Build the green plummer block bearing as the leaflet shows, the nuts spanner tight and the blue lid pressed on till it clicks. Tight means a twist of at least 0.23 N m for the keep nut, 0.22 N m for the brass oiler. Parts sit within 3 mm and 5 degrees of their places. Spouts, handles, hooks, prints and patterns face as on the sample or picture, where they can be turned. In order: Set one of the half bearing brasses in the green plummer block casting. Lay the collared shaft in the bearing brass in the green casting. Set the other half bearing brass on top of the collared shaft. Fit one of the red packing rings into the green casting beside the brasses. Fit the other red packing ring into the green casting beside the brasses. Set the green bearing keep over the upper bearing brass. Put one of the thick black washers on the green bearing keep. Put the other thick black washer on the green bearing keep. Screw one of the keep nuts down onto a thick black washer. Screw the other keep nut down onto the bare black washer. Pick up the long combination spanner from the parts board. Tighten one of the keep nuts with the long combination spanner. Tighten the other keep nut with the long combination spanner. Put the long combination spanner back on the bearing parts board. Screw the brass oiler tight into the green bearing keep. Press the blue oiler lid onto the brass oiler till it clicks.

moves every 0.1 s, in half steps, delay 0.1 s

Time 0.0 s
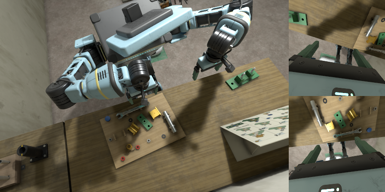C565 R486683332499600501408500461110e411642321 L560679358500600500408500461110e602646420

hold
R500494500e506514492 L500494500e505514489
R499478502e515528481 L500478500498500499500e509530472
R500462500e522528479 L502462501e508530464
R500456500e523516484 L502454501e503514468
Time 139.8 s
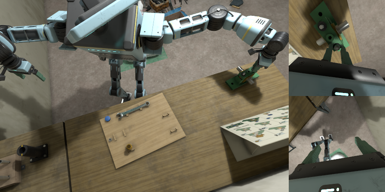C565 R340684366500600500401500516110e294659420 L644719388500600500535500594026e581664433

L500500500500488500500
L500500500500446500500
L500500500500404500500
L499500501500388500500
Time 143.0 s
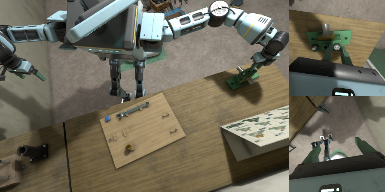C565 R340684366500600500401500516110e294659421 L644719388500600500598500518022e581657432

hold
L500500500500512500500
L500500500500554500493
L500500500500594500500
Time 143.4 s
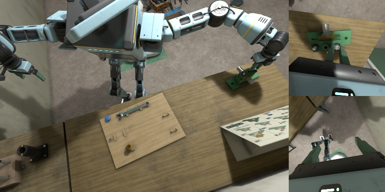C565 R340684366500600500401500516110e294659421 L644719388500600500599500514016e580657433

L500500500500612500500
L501500501501616499500
L501500501500616497500
L503500500499616499500
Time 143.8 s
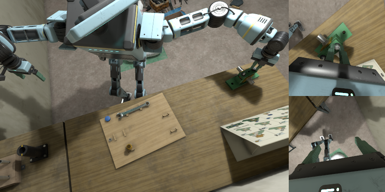C565 R339684366500600500401500516110e294659421 L644719388500600500581500441016e581658433

L503500500500616500500
L503500500500614497500
L503500500500618497500e502514504
L503500500499618499500
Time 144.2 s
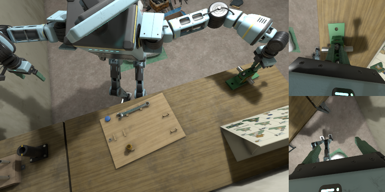C565 R339684366500600500401500516110e294659421 L644719388500600500507500400016e581660433

L504500498499614499500
L503500497499616499500
L503500497499616499500
L503500497499616499500
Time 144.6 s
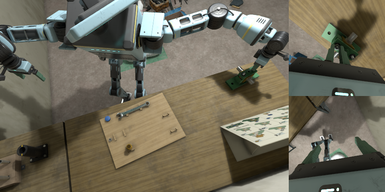C565 R339684366500600500401500516110e294659421 L644719388499600500428500431016e581662433

L503500497499614499500
L503500497499616499500
L501500496499616499500
L501500496499618499500
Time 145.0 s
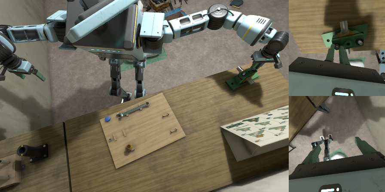C565 R340684366500600500401500516110e294659421 L644719388499600501401499510016e581662433

L500502497499616499500
L500502497499614499500
L500502497499616499500
L500502497497610500500
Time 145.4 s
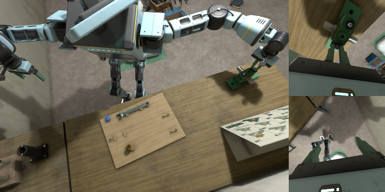C565 R340684366500600500401500516110e294659421 L644719388500600501444500583016e581663433

L501500501500466500500
hold
hold
L500500500
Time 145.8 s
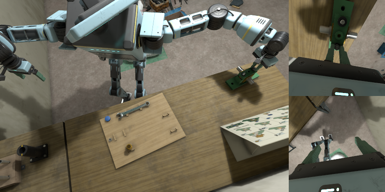C565 R340684366500600500401500516110e294659421 L644719388500600501453500588017e581662433

hold
L500500500500500500512
hold
hold
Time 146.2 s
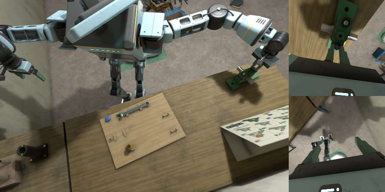C565 R340684366500600500401500516110e294659421 L644719388500600501449500586024e581662433

hold
L500492500
L499472499
L481460491500500500503
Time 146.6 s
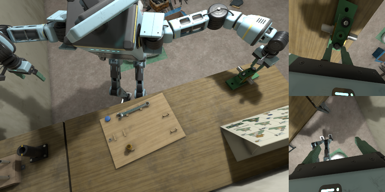C565 R340684366500600500401500516110e294659421 L644717388500600500449500586028e581662433

L445464472
L411478456500498500500
L393494445e488498535
L385504440e492504525
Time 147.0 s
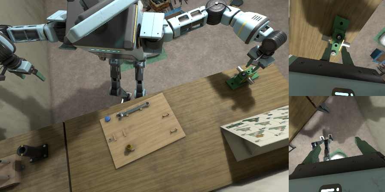C565 R340684366500600500401500516110e294659421 L630711381501600500449500586031e579659438

L382508440e496502510
L380508439499498501500e500502500
L382508440
L382508440
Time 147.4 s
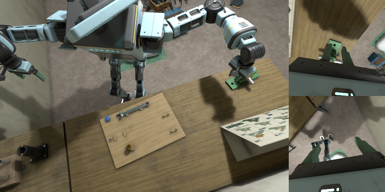C565 R340684366500600500401500516110e294659421 L605712368501600500448500585031e578659442

L380508439
L382508440500498500500e516508452
L380508442e518512441
L380508442500498503500e519512431
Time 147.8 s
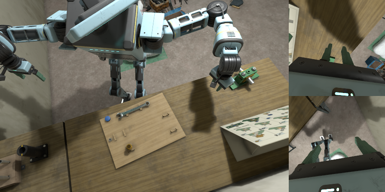C565 R340684366500600500401500516110e294659421 L579714355501600500447501585031e580659435

L382506443500498503500e516512418
L382508446499498501500e512516409
L379508446e507520396
L382506446e500528385
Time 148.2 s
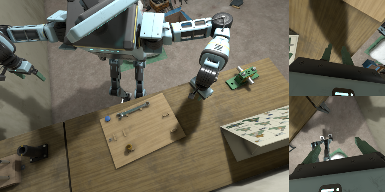C565 R340684366500600500401500516110e294659421 L553716343501600500446500584031e584662417

L379506446499498501500
L381508448
L381508448
L381506448501498501500
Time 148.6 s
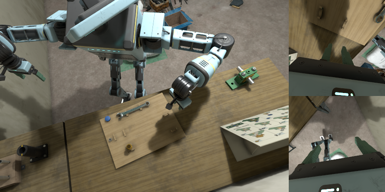C565 R340684366500600500401500516110e294659421 L526717332500600500445500584031e581668391

L381506448
L381508448499498501500
L381506448e417518392
L378506448e406512398
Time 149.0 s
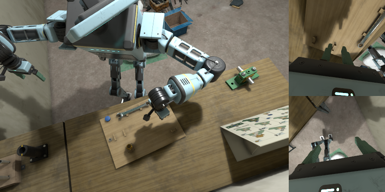C565 R340684366500600500401500516110e294659421 L499719320500600500444500583031e568675363

L379506449500498500500e400510408
L378508448e393510418
L381506448499498501500e394506433
L378506448
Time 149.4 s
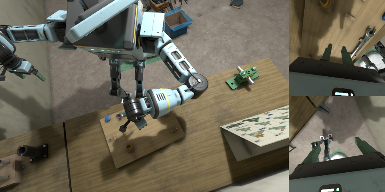C565 R340684366500600500401500516110e294659421 L473720309501600501443500582031e546678342

L381506448
L381506448499500501500
L387510450499498501500
L401522458
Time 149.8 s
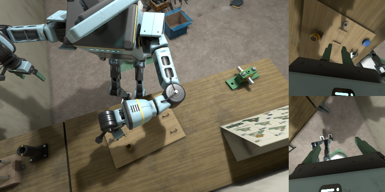C565 R340684366500600500401500516110e294659421 L446721298501600501442500582031e520678331

L436542470
L469556483e467518501
L491556492
L500542497
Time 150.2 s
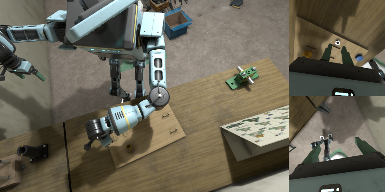C565 R340684366500600500401500516110e294659421 L434731293501600500442500581031e503681329

L501524499
hold
hold
L500508503500502500500
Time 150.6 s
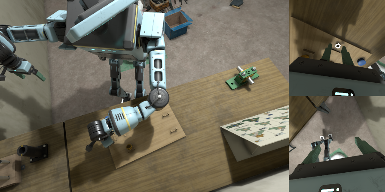C565 R340684366500600500401500516110e294659421 L434735293500600500442500581031e503683329

L498516506
L496522504500502500500
L497522500
L500514500
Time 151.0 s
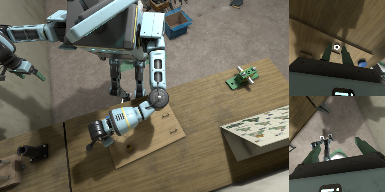C565 R340684366500600500401500516110e294659421 L433739294500600500443500582031e503685330

hold
L500500500
hold
L500500500500500500479
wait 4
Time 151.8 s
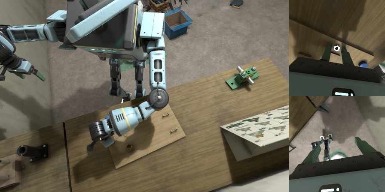C565 R340684366500600500401500516110e294659421 L433740294500600500443500582031e502686330

hold
hold
L500500500501500501493
L500496500
L500480500500500500500
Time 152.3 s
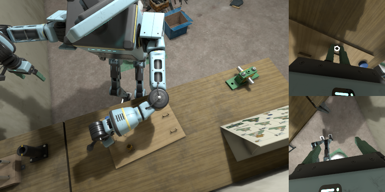C565 R340684366500600500401500516110e294659421 L433740294500600500443500582016e503686330

L500456500
L506424502500496500500
L517406507500490500500e519452493
L554422521500468500500e561464501
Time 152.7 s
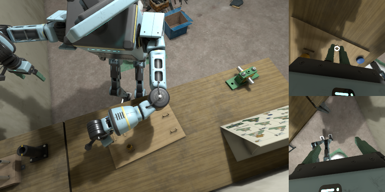C565 R339684366500600500401500516110e294659421 L434731294500600500442500582016e503682329

L593458537501442499500e597490511
L616482544500430500500e616506523
L622492547500426500500e620510534
L620496548503424500500e620508545
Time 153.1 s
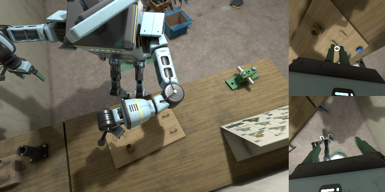C565 R340684366500600500401500516110e294659421 L451719300500600499417500555016e522678331

L622498549503424500500e615504554
L622498549501424499500e610500563
L621500551503424500500e606496573
L621498551501424501500
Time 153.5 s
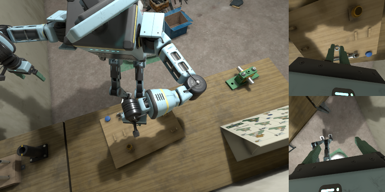C565 R340684366500600500401500516110e294659421 L477718310500600499400500502016e547679343

L618498551500426500500
L618496551501426499500
L615496551501426499500
L616496553500426500500
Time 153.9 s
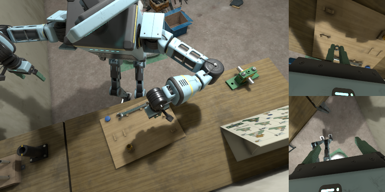C565 R340684366500600500401500516110e294659421 L504717321500600500415500448016e568676363

L615496554500426500500
L617494555500426500500
L614494556500426500500
L614494556500426500500
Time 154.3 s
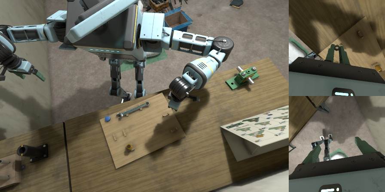C565 R340684366500600500401500516110e294659421 L529716333500600500456500410016e581668390

L612496554500428500500e507468621
L612496554500428500500
L615496554501426501500
L615494554500426500500
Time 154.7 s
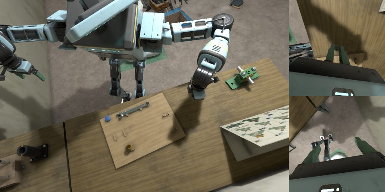C565 R340684366500600500401500516110e294659421 L554715345500600499511499401016e583660418

L614494556501426499500e482482578
L614494556501426499500e481486566
L617496555500426500500e482488553
L615494554500426500500e485490541
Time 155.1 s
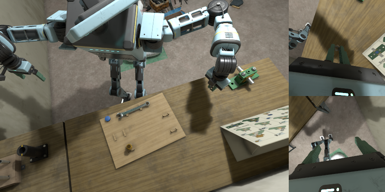C565 R340685366500600500401500516110e294659421 L580714357500600500563500423016e580656435

L614494553500426500500e489492528
L615496554501426499500e491492519
L615496554501428499500e496496507
L609494552500430497500e501496496
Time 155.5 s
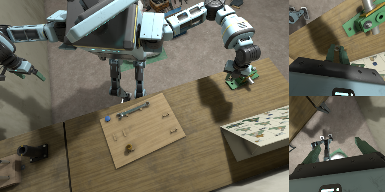C565 R340684366500600500401500516110e294659421 L605713369499600500595501469016e577654442

L601498546499436499500e504500490
L570510533500456500500e506506487
L536520516501476499500
L516516503
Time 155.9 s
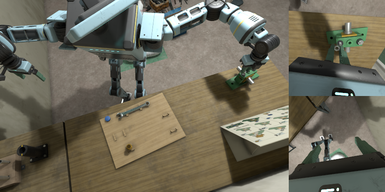C565 R340684366500600500401500516110e294659421 L626713380499600500599501514016e578654440

hold
hold
hold
hold
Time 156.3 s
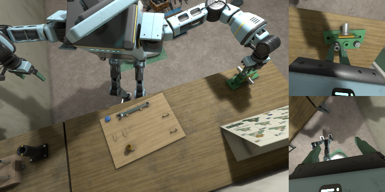C565 R340684366500600500401500516110e294659421 L628715380500600500598500518016e578655440

hold
L499502499
L499506499
L500510497
L500510497
L500508500
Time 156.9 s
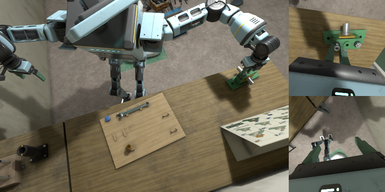C565 R340684366500600500401500516110e294659421 L628716380500600500598500518016e578655439

L500508500
L500512500
L500510500
L500500500
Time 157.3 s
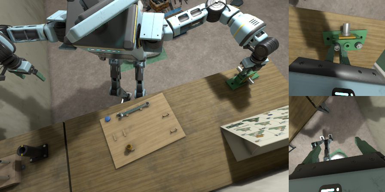C565 R340684366500600500401500516110e294659421 L628718380500600500598500518016e578655439

hold
hold
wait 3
L500500497500508500500
L500500497500546500500
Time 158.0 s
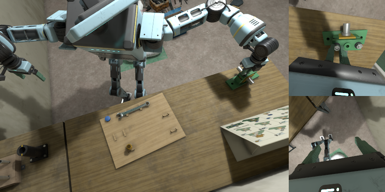C565 R340684366500600500401500516110e294659421 L628718380500600500598500518016e578655439

L500500497500588500500
L499500499500608500500
L499500499500614500500e500516506
L499500499500614500500
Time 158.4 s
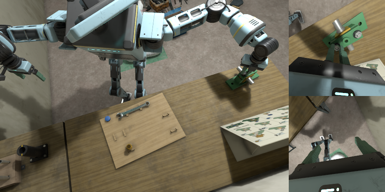C565 R340684366500600500401500516110e294659421 L628718380500600500589500455016e578656439

L499500499500616500500
L499500499500614500500
L499500499500612500500
L499500499500614500500e500514503
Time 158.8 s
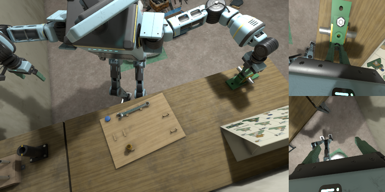C565 R340684366500600500401500516110e294659421 L628718380500600500525500403016e578658440

L500500500500614500500
L500500500500612500500
L500502500500612500500
L499502499500614500500
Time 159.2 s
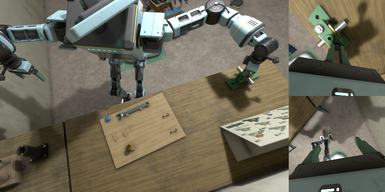C565 R340684366500600500401500516110e294659421 L628718380500600500444500417016e579660440

L500502500500612500500e500508500
L500502500500614500500
L500502500499614499500
L500502500499612499500e503508500
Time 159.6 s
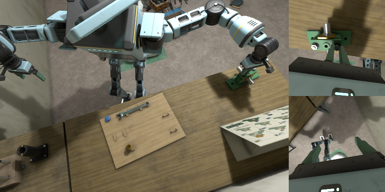C565 R340684366500600500401500516110e294659421 L628718380500600500401500488016e579661440

L500502500500612500500
L500502500500614500500
L500502500500614500500e501506499
L500502500500612500500
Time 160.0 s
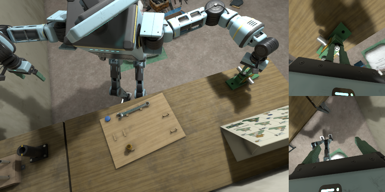C565 R340684366500600500401500516110e294659421 L628718380500600500426500567016e579662440

L500502500499612499500
L500502500499614499500e500510503
L500502500499612499500
L499502499499612499500
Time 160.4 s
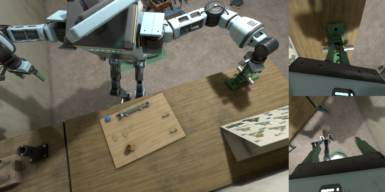C565 R340684366500600500401500516110e294659421 L628718380500600500501500600016e579663440

L500502500500604497500
L500502500500566500500
L500502500500524500500
hold
